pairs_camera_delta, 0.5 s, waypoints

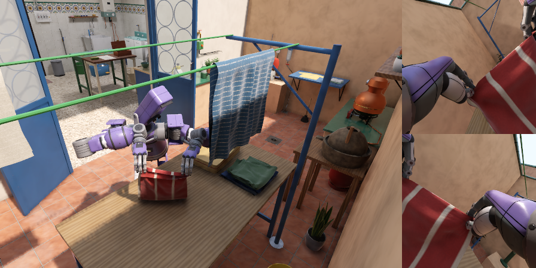R -279 174 1129, 7 100 -6, 17 -7 -98, 0, tips 15 51 119, 23 61 126, 4 60 126, -12 52 122. L -77 186 1127, -16 99 -6, 18 9 98, 0, tips 16 -46 122, 23 -55 126, 3 -53 124, -12 -48 122. Base. Camera 995, 4 -87 -50

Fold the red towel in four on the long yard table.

R: position x=-27 y=-43 z=-47 rotation rx=-5.5 ry=-4.3 rz=-4.1 thumb thumb_x=+6 thumb_y=+24 thumb_z=-15 index index_x=-3 index_y=-27 index_z=-12 middle middle_x=+1 middle_y=-14 middle_z=-7 ring ring_x=+0 ring_y=+0 ring_z=+0 | L: position x=-29 y=-54 z=-31 rotation rx=-5.4 ry=-5.3 rz=-1.4 thumb thumb_x=+5 thumb_y=-31 thumb_z=-19 index index_x=-4 index_y=+25 index_z=-12 middle middle_x=+1 middle_y=+11 middle_z=-5 ring ring_x=+0 ring_y=+0 ring_z=+0 | base forward=+0 left=+0 turn_left=+0.0
